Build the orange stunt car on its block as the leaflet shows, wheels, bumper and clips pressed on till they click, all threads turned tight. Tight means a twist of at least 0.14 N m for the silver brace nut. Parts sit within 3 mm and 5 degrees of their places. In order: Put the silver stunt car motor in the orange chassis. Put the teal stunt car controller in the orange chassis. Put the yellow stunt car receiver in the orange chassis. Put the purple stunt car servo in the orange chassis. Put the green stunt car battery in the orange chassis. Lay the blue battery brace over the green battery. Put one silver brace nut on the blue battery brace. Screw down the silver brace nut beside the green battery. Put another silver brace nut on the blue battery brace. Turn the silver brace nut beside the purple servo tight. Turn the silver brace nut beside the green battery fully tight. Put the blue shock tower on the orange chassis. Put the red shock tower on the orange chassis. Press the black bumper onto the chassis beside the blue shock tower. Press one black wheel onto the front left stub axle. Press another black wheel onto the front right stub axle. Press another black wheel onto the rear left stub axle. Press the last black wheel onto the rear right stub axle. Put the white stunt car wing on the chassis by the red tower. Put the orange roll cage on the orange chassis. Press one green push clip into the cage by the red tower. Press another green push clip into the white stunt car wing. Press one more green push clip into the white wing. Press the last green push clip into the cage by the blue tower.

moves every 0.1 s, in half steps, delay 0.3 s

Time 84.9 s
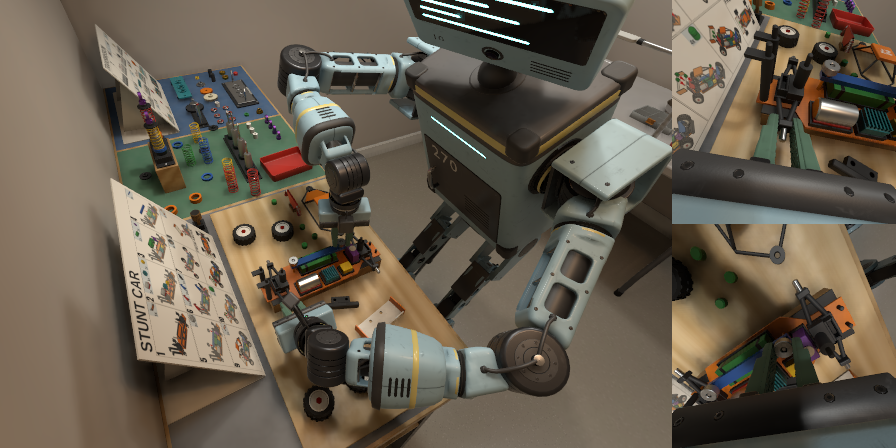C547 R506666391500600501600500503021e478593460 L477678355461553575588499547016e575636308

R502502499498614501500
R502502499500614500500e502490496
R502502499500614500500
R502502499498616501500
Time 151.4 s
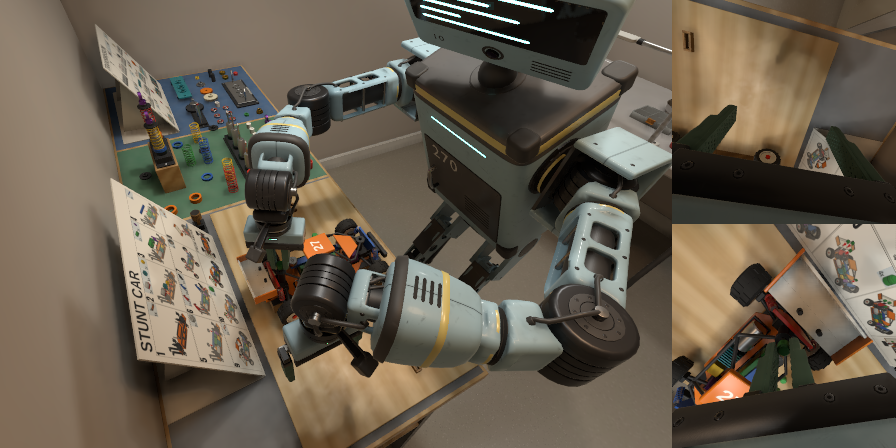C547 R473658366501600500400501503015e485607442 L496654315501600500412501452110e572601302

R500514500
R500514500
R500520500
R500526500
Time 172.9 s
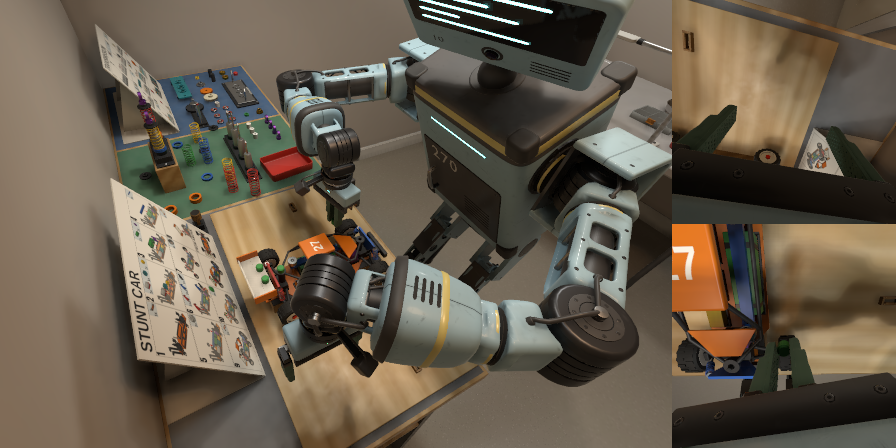C547 R502660403501600500435500576015e475613475 L496654315501600500412501452110e572601302

R524498482499510498500
hold
hold
hold
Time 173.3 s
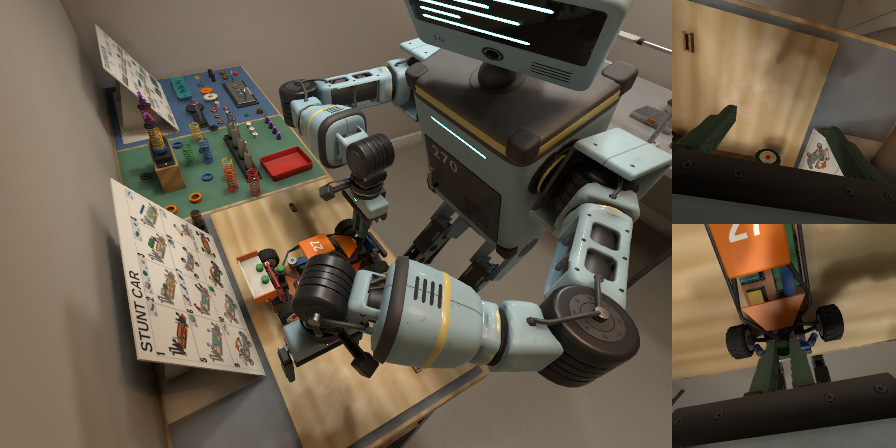C547 R518656391501600501452500588015e478611457 L496654315501600500412501452110e572601302

R500506500498500501500
R498512501
R498512501
R500512500
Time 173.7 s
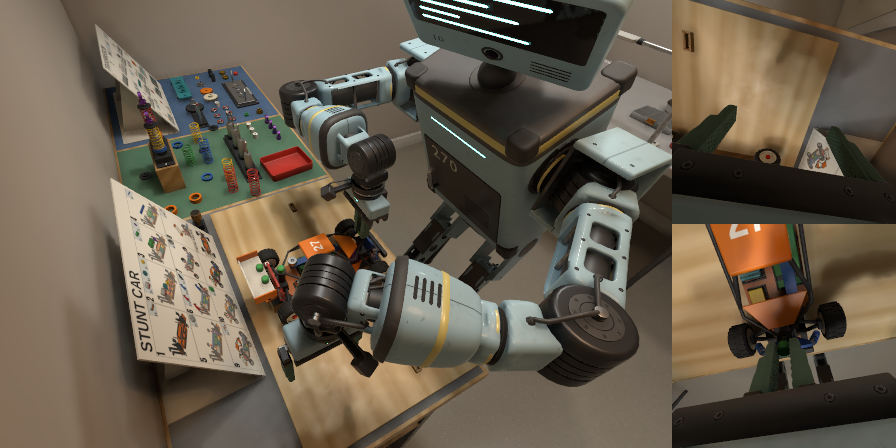C547 R518656391501600500453500588015e479612457 L496654315501600500412501452110e572601302

R500514500
R500514500
R498512501
R500514500
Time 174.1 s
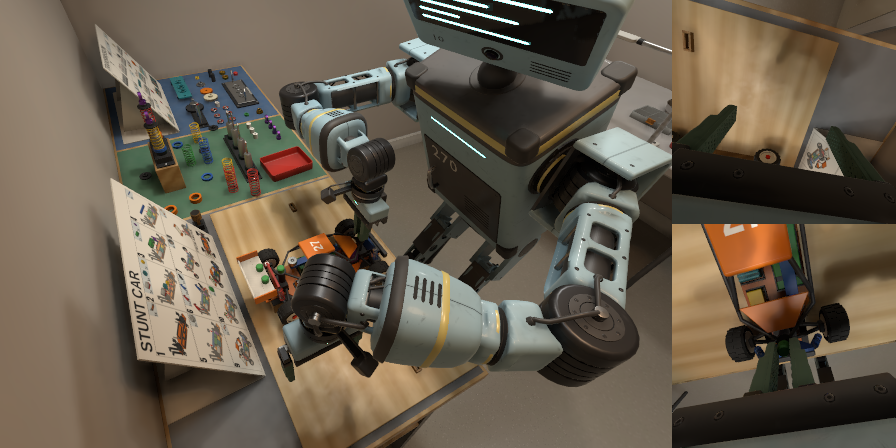C547 R518658391501600500453501588015e479613457 L496654315501600500412501452110e572601302

R499514498
R499518498
R500526500
R500530500
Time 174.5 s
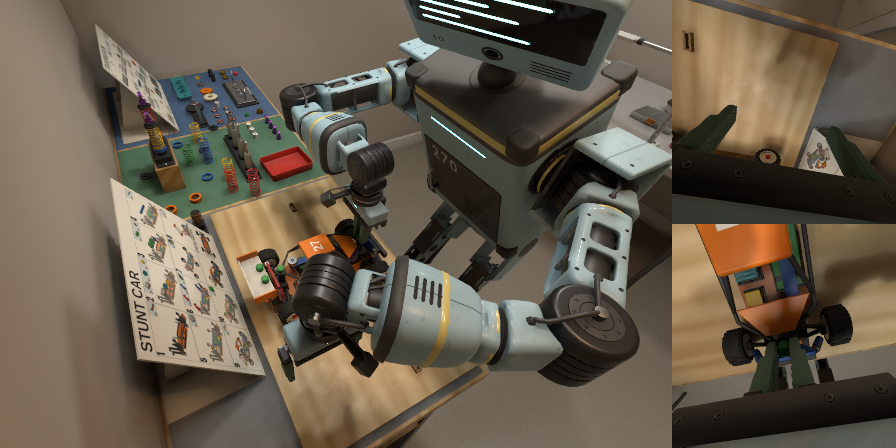C547 R518661391501600500453501588015e479614457 L496654315501600500412501452110e572601302

R500532500
hold
hold
R500518500500500500500
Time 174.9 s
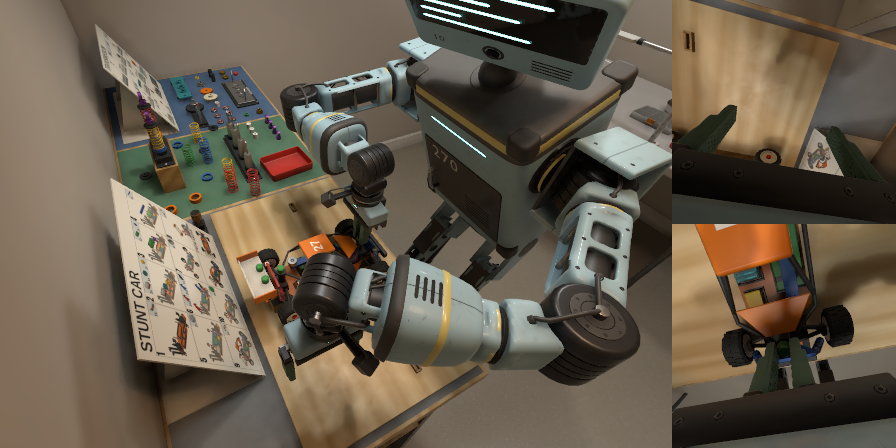C547 R518661391500600499453501588016e479615458 L496654315501600500412501452110e572601302

R500510500
R500504500
R500498500
hold
hold
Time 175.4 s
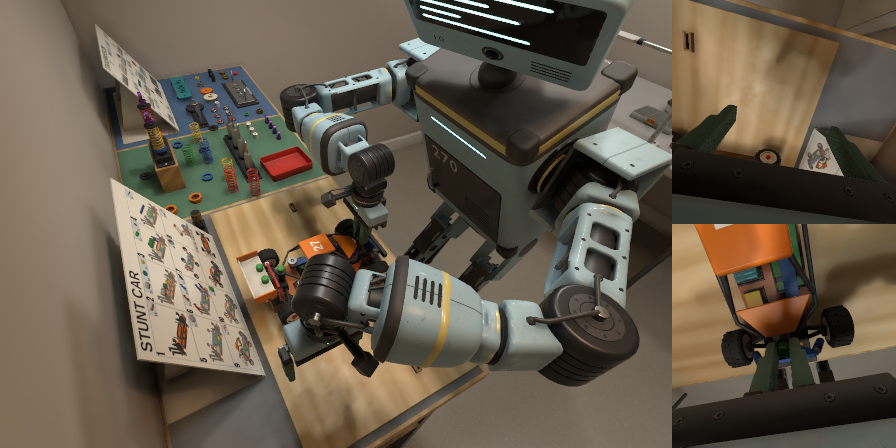C547 R518662391500600499453501588015e479615458 L496655315501600500412501452110e572601302

R499498498500500500510
hold
hold
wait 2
R500498500
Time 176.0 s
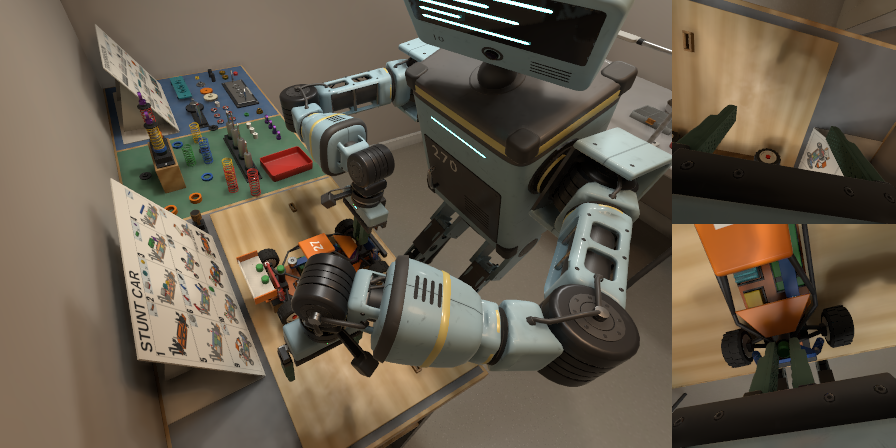C547 R518662391500600499453501588015e479615458 L496654315501600500412501452110e572601302

R501488502
R501470502
R484454504500518500540
R451444512500554500540
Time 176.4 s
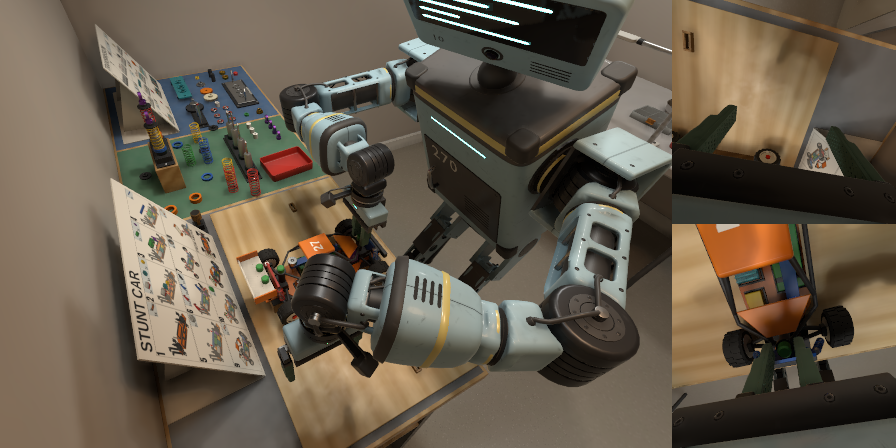C547 R518661390500600499453501588025e479615457 L496654315501600500412501452110e572601302

R427438517500582500540e485448543
R417436520500594500540e487430549
R412432520500600500540e491440544
R415432521502598499528e495452540
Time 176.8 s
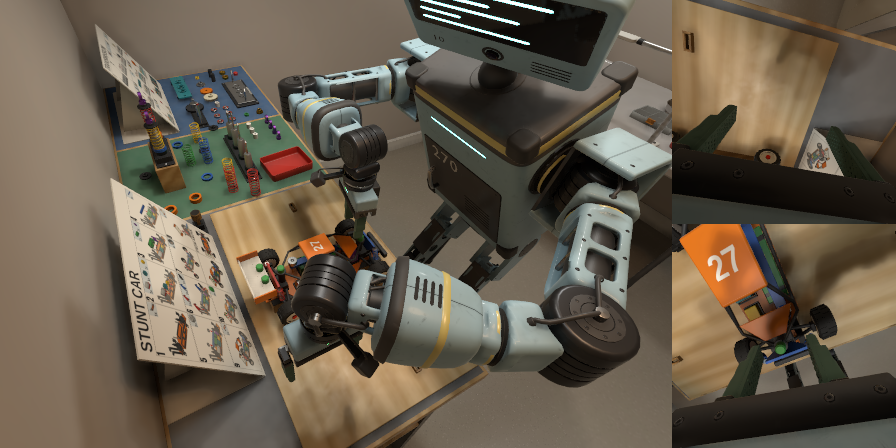C547 R511650392500600499478501598061e478610460 L496654315501600500412501452110e572601302

R425440518502586499500e500442537
R443454514500564500500e503448526
R466474508500540500500
R486490503500516500500
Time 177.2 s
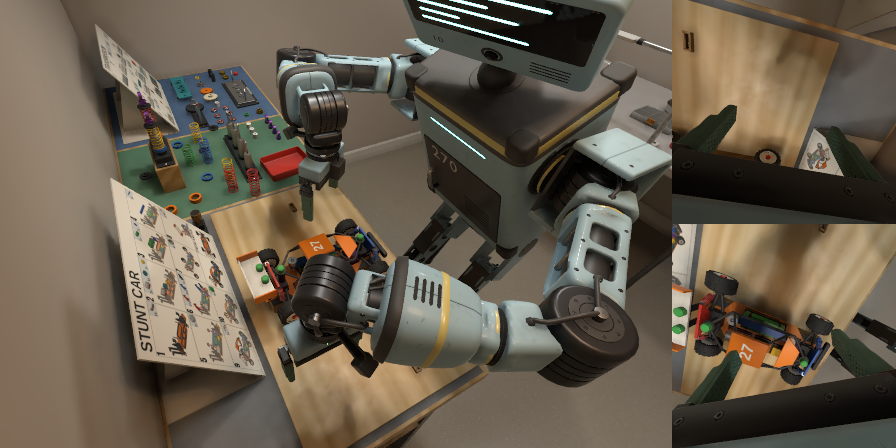C547 R492635397500600500550500587110e475597470 L496654315501600500412501452110e572601302

hold
hold
hold
R500502500500500500500
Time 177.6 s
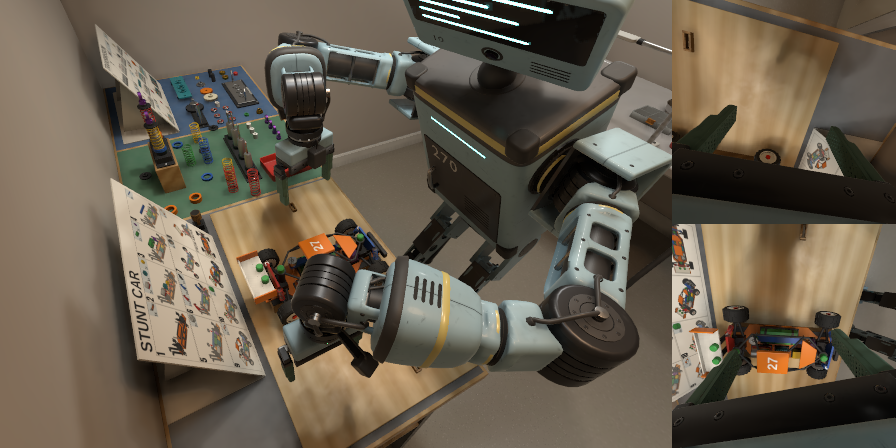C547 R486630398500600500570500572110e476590474 L496654315501600500412501452110e572601302

hold
R500500500
hold
hold
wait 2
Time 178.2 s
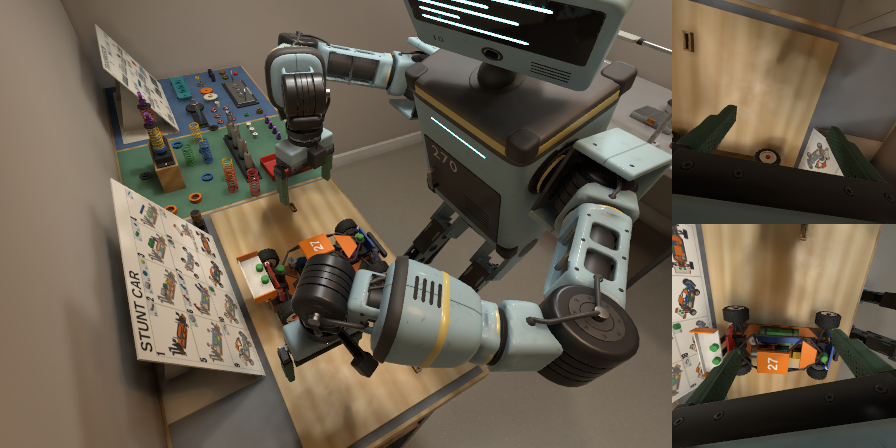C547 R486630398500600500570500572110e476590474 L496654315501600500412501452110e572601302

hold
hold
hold
hold
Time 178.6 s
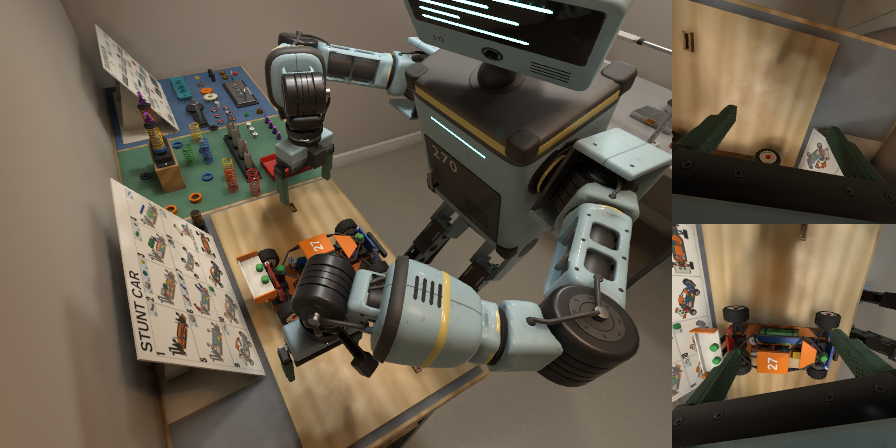C547 R486630398500600500570500572110e476590474 L496654315501600500412501452110e572601302

hold
hold
hold
hold
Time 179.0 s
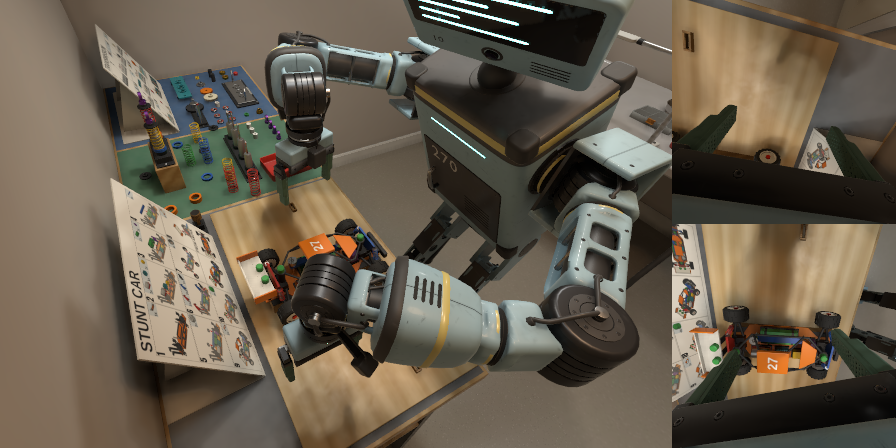C547 R486630398500600500570500572110e476590474 L496654315501600500412501452110e572601302

done
